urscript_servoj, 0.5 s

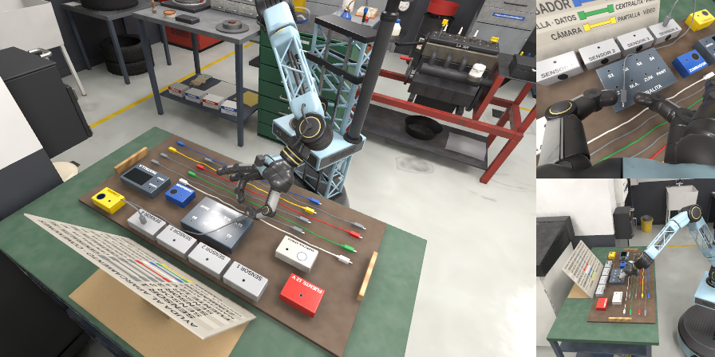R joints -2 28 60 105 -81 64 -170, 666 426 96, 73 -8 -68, -6 -100 5, 23, tips 0 -24 158, 30 124 157, 0 22 160, -30 125 157. Torso joints 242. Base. Camera 933 887 704, -44 -58 -68, -82 56 5
servoj([-0.0349, 0.4933, 1.0486, 1.8374, -1.4154, 1.1106, -2.9593])
rq_move(217)
set_thumb([0.000, -0.024, 0.158])
set_index([0.030, 0.124, 0.157])
set_middle([0.000, 0.022, 0.160])
set_ring([-0.030, 0.125, 0.157])
set_torso([0.242])
set_base([0.000, 0.000, 0.0000])

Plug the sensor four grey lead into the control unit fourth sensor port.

servoj([-0.0499, 0.5071, 1.0323, 1.8522, -1.4368, 1.1057, -2.9238])
set_thumb([0.000, -0.025, 0.158])
set_base([0.000, 0.000, -0.0002])
